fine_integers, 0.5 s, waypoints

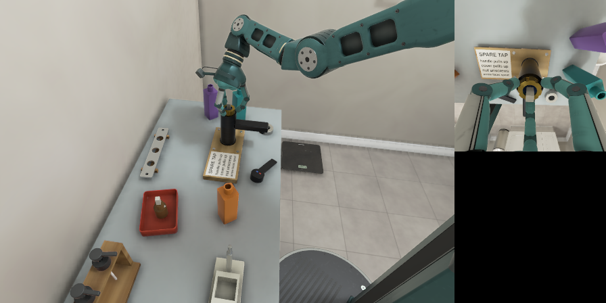R 592 -5 172, 0 0 -100, 15 -99 0, 44, tips 0 -30 153, 26 15 152, -26 15 153. Base. Camera 90 520 713, 48 -50 -72, -71 -71 1
59195,-476,17226,31291,2344,42,4355,0,-3000,15270,2634,1521,15244,-2581,1490,15284,0,0,0

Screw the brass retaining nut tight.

59186,-329,17216,31174,3640,47,2095,0,-1914,14949,1419,797,14828,-1261,763,14861,0,0,1
